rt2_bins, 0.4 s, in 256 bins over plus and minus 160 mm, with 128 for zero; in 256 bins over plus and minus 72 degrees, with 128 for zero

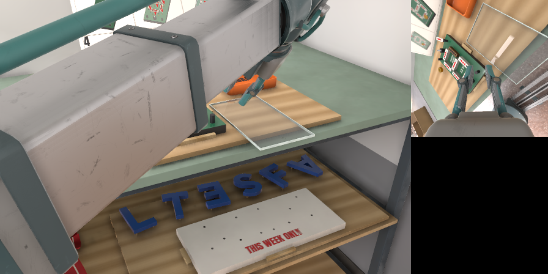R 669 468 97, -1 60 -80, 52 -68 -51, 25. Base. Camera 359 -74 347, 36 80 -48, 91 -42 -1

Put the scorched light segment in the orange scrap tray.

0 106 196 125 87 118 181 189 128 128 128
